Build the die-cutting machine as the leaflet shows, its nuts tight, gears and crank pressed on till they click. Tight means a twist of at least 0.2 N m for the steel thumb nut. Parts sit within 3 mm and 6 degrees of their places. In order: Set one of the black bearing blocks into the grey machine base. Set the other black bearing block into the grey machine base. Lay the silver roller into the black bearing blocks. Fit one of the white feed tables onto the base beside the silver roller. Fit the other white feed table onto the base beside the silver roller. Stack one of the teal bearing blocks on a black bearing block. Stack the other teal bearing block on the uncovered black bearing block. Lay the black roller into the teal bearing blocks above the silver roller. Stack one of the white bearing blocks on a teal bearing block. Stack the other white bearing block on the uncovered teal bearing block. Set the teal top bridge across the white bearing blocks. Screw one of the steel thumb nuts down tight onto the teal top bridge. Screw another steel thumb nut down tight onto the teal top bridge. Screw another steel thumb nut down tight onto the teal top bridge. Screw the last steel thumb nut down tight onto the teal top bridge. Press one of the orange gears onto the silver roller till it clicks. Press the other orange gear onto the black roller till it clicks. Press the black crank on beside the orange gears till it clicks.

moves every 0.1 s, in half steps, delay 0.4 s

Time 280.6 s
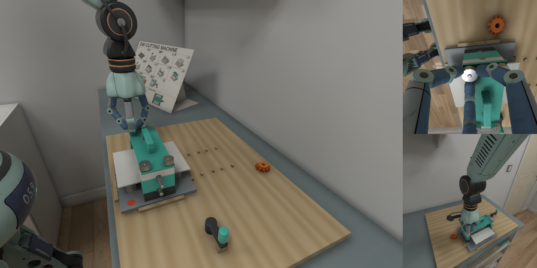C529 R455568378500600500598500480022t500481645i516510645m483509645e410436352

R500500500500502500500t500496502i503501502m501500502
R500500498500506500500m502499501
R500500500500516500500i502501501m504498500
R500498500500526500500m505497500
R500500500500538500500t500502499i498499499m502499499
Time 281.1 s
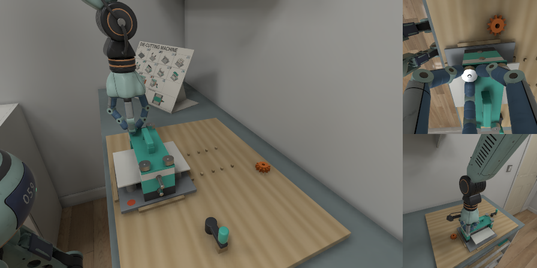C529 R455568378500600500598500480023t500480645i517510645m483510646e410436353

R500500500500546500500t500510496i487493494m512493493
R500500502500550500500t500517492i479488488m520488486
R500500502500548500500t500518491i477487486m523485483
R500498502500550500500i480488487
